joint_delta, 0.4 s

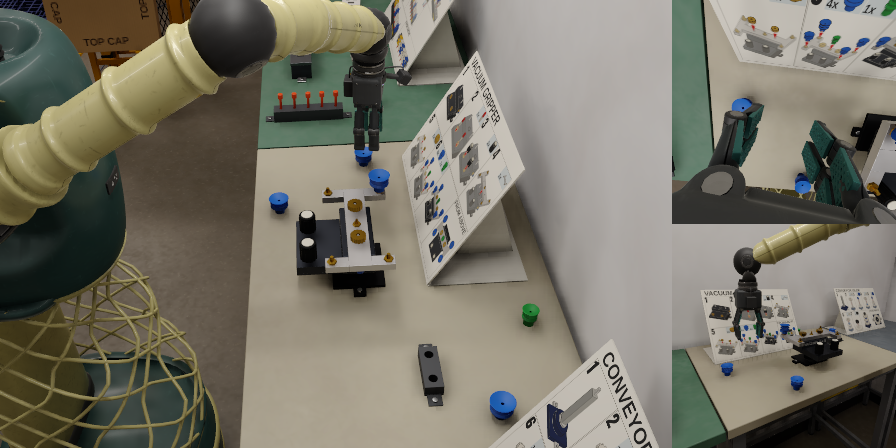R joints 124 -1 58 91 -51 -64 75, 674 223 139, -1 -1 -100, -6 -100 1, 62. Torso joints 593. Camera 728 -1095 1017, -7 76 -65, 100 7 -3

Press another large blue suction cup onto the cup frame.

R446427509446470516445500
